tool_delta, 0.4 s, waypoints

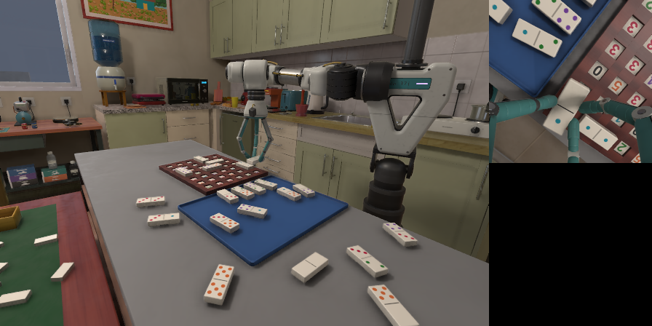R 41 253 867, 0 100 -1, -77 1 64, 27, tips 0 -26 199, 12 12 197, -12 12 197. Base. Camera 330, 1 30 95, 100 -2 0

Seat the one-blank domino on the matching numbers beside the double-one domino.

R499528500500500543485t500515496i492490496m508490496
